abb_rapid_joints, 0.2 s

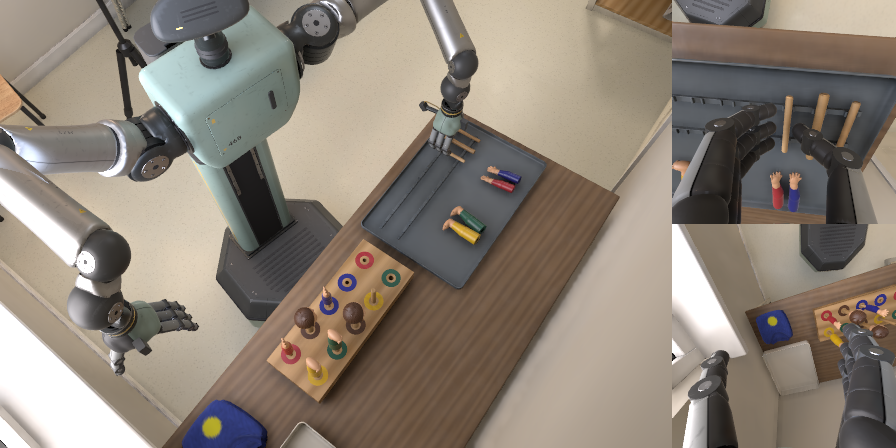R joints -5 141 11 103 -77 50 27, 431 -440 463, 0 0 -100, 0 100 0, 126, tips 0 -75 145, 23 74 147, 0 74 147, -23 74 147. L joints 68 97 -96 117 -60 -8 29, 317 494 58, 6 -5 -100, -21 98 -6, 18, tips 0 19 145, 23 -17 147, 0 -17 147, -23 -17 147. Torso joints 769. Base. Camera 882 -292 1454, -37 24 -90, 64 76 -6
T_ROB_R: MoveAbsJ [-5.5,141.3,10.9,102.8,-76.7,49.7,26.8], vmax, fine, tool0;
T_ROB_R: g_MoveTo 126.1;
T_ROB_R: Set_thumb [0.0,-75.3,145.1];
T_ROB_R: Set_index [23.0,73.7,146.7];
T_ROB_R: Set_middle [0.0,73.7,146.7];
T_ROB_R: Set_ring [-23.0,73.7,146.7];
T_ROB_L: MoveAbsJ [67.8,97.0,-95.7,116.9,-59.8,-8.2,29.0], vmax, fine, tool0;
T_ROB_L: g_MoveTo 17.6;
T_ROB_L: Set_thumb [0.0,18.6,144.6];
T_ROB_L: Set_index [23.0,-17.4,146.9];
T_ROB_L: Set_middle [0.0,-16.7,146.9];
T_ROB_L: Set_ring [-23.0,-17.4,146.7];
Set_torso [768.6];
Set_base [0.0,0.0,0.0];

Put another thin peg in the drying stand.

T_ROB_R: Set_index [23.0,73.6,146.8];
T_ROB_R: Set_middle [0.0,73.6,146.8];
T_ROB_R: Set_ring [-23.0,73.6,146.8];
T_ROB_L: MoveAbsJ [66.4,95.7,-96.9,114.9,-57.1,-8.6,28.0], vmax, fine, tool0;
T_ROB_L: g_MoveTo 17.7;
T_ROB_L: Set_index [23.0,-17.3,147.0];
T_ROB_L: Set_middle [0.0,-16.9,146.1];
T_ROB_L: Set_ring [-23.0,-17.3,146.7];
Set_base [0.1,-0.2,0.0];
